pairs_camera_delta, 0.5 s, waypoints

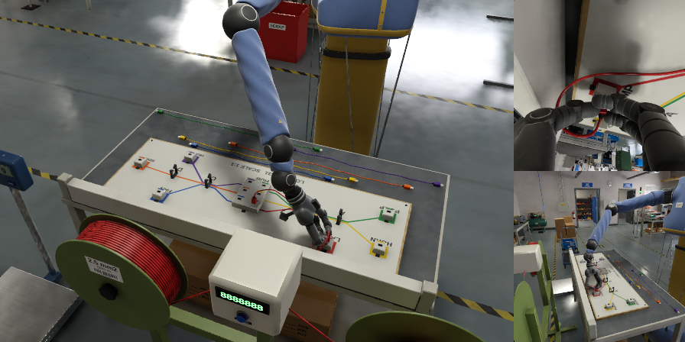R 223 220 1482, 54 74 40, 14 -55 82, 0, tips 0 -11 159, 15 -1 156, -15 18 163. Base. Camera 1184, 0 -76 -64

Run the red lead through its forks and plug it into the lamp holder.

position x=+1 y=-1 z=-1 rotation rx=+0.0 ry=-0.1 rz=+0.1 grip=+20 thumb thumb_x=+0 thumb_y=-14 thumb_z=+1 index index_x=+0 index_y=+21 index_z=+4 middle middle_x=+0 middle_y=+4 middle_z=-3 | base forward=+0 left=+0 turn_left=+0.0
